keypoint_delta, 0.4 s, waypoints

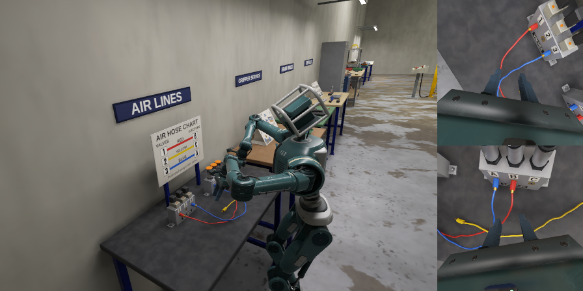R 56 727 1358, -37 93 8, 19 -1 98, 38. L -53 698 1064, -42 90 -12, -29 -1 96, 38. Base. Camera 1726, -2 36 93, 100 5 0

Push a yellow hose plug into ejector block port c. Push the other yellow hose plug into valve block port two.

R510521647494500542535500524 L517539561496497500495497499 B500500500
